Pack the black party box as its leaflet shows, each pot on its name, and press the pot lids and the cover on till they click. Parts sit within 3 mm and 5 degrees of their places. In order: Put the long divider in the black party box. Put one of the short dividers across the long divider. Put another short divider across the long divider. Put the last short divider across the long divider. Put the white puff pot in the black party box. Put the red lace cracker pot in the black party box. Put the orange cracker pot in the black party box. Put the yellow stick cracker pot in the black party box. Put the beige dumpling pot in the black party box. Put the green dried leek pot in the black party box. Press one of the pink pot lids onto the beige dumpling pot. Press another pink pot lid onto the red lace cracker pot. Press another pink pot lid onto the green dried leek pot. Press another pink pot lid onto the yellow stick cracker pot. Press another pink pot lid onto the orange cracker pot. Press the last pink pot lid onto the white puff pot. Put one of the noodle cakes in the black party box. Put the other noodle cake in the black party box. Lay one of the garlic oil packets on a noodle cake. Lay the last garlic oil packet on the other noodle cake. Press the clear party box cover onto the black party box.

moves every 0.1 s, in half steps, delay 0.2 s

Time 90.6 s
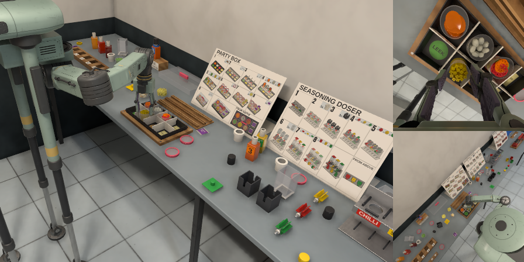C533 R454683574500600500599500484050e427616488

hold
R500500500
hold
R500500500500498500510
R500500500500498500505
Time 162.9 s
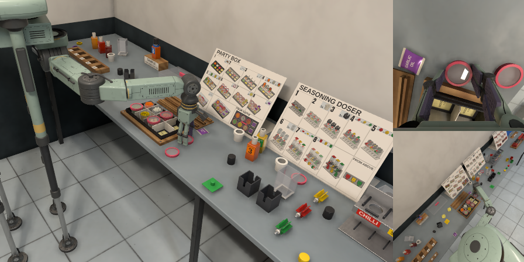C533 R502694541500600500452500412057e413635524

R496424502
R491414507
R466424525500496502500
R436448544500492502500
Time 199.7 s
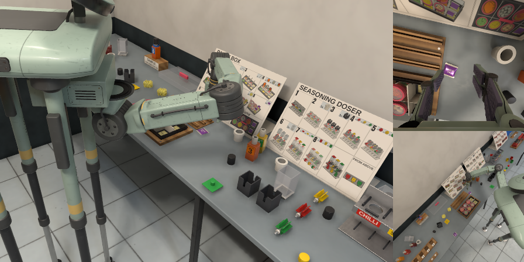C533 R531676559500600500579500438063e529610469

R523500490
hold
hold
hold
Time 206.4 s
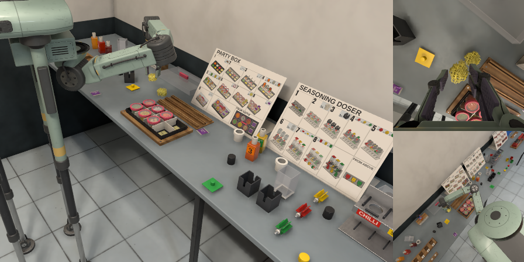C533 R456668641501600501596500472045e473606555

R541498397498492500500e481518394
R541498397498492500500
R542500395498492500500
R541500399498492500500
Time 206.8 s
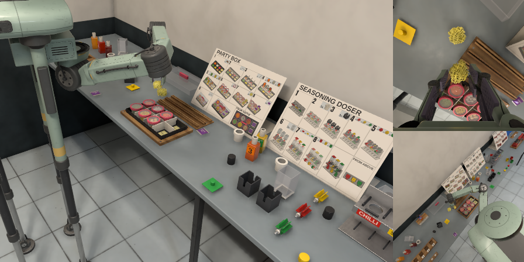C533 R464668619500600500597500477045e471608532

R541498399500492502500
R541498397500492502500
R541500397498492500500
R541500399498492500500
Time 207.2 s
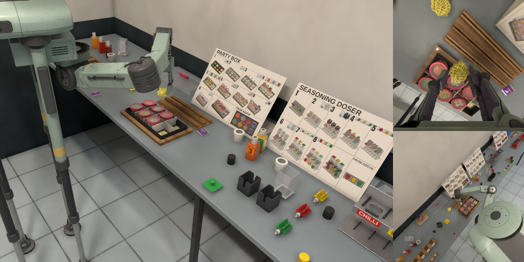C533 R473667598500600501599500483045e463612511

R541500399498494500500
R541502397498494500500
R539508401498494500500
R536516407498494500500
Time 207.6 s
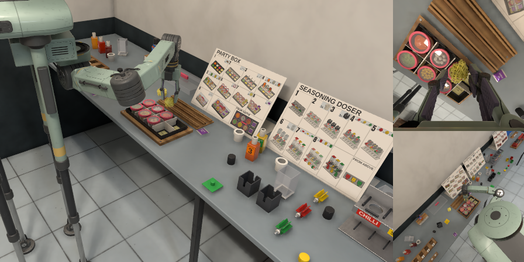C533 R481667577500600500599500488045e452617494

R531522426
R521526450500498500500
R513524471500498498500
R505518488
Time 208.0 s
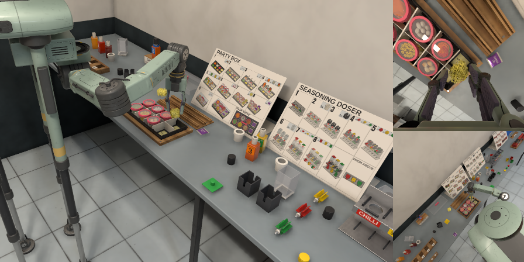C533 R489671559500600500600500492045e442622484

R502510496
hold
hold
hold
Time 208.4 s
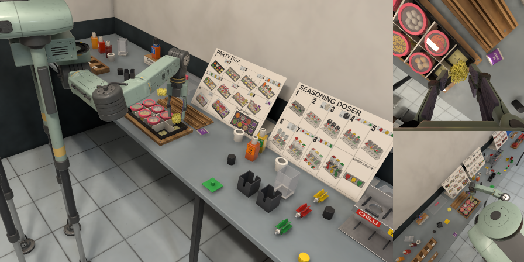C533 R490674556500600500600500493045e439624482

R497512512
R496524522
R498536518500498502500
R499540508
R500530502500500500500
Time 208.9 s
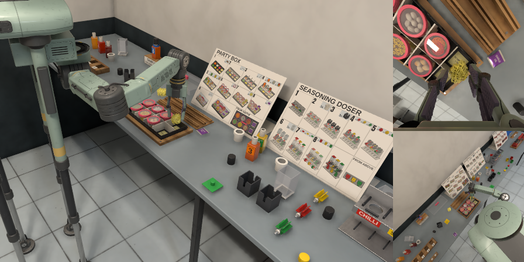C533 R489677559500600500600500493045e441625483

R500516502
R500506500
hold
hold
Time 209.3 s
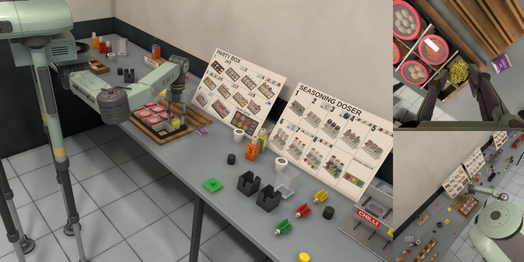C533 R489683560500600500600500493045e442628483

hold
R500502500
R500506500
R500510500
R500510500
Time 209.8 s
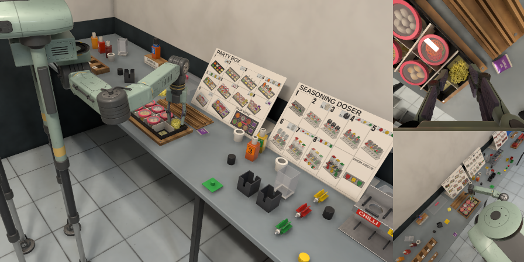C533 R489684560500600500600500493045e442628483

R500510500
R500510500
R500508500
hold
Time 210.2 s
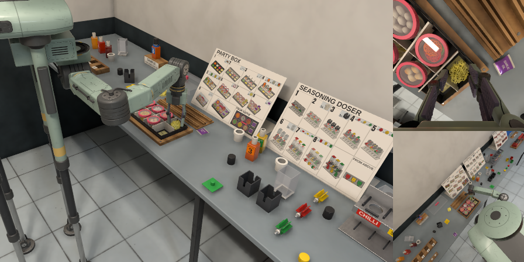C533 R489686560500600500600500493045e442629483

R500502500
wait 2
R500500500500500500510
R500500500500500500507
hold
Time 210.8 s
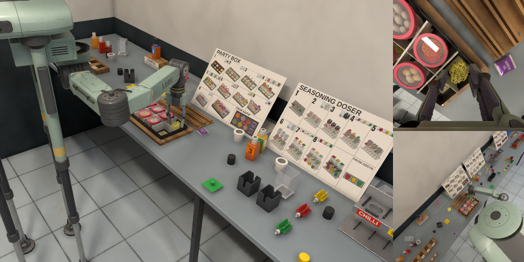C533 R489687560500600500600500493045e442630483

hold
hold
hold
R500478502
R499458506
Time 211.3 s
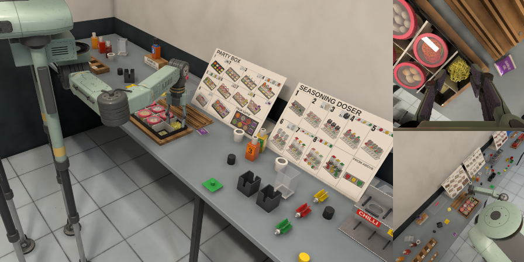C533 R489687560500600500600500493052e442630483

R494446528
R485448555500502500509e534476529
R479466582
R475486598500502500500
